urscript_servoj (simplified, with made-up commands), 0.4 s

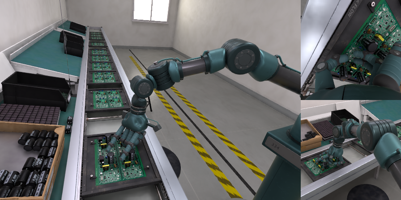R joints 25 65 54 -20 56 -38, 757 -252 67, 14 15 -98, 84 50 20, 12, tips 0 -16 129, 35 103 129, 12 14 131, -12 14 131, -35 103 129. Camera 958 268 562, -40 -80 -45, -91 41 9
servoj([0.4286, 1.1327, 0.9362, -0.3510, 0.9728, -0.6665])
rq_move(231)
set_thumb([0.000, -0.016, 0.129])
set_index([0.035, 0.103, 0.129])
set_middle([0.012, 0.014, 0.131])
set_ring([-0.012, 0.014, 0.131])
set_little([-0.035, 0.103, 0.129])

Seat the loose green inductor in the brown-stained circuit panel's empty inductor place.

servoj([0.4018, 1.1665, 0.8547, -0.2860, 1.0481, -0.6869])
rq_move(232)
set_thumb([0.000, -0.016, 0.128])
set_index([0.035, 0.102, 0.130])
